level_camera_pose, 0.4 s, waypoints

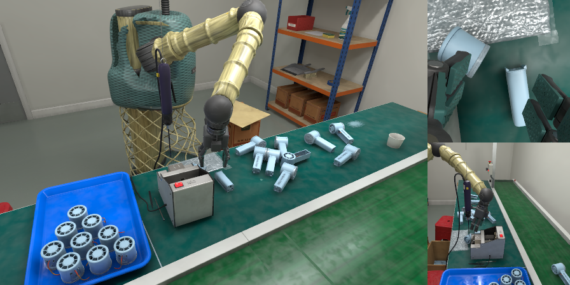R 12 570 819, -5 97 25, 100 3 6, 68. Camera 672, 1 52 85, 100 -2 0
R503643455495597525600503506068

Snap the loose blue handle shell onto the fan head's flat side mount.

R489643459502600509598500480068
